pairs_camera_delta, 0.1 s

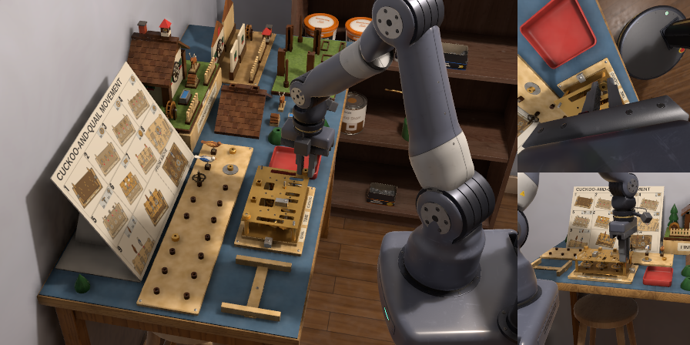R 108 -6 1651, 0 75 66, 92 25 -29, 16. Camera 1160, 0 -76 -65

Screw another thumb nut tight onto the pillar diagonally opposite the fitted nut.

position x=+0 y=+3 z=+0 rotation rx=-0.2 ry=+22.8 rz=+19.7 grip=-16
